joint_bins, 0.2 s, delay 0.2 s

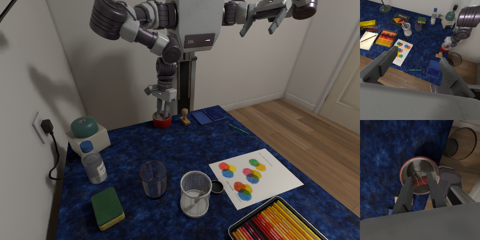R joints 98 47 -128 137 -72 -24 60, 345 -300 793, 8 -16 -98, -90 -44 0, 31. L joints 97 46 -60 124 -64 10 -84, 481 31 1152, 28 -74 -61, -96 -20 -20, 104. Torso joints 678. Camera 1013 -504 1242, -76 33 -56, 40 92 0

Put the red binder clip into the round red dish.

127 127 128 126 129 128 127 115 128 128 128 128 128 128 128 255 128
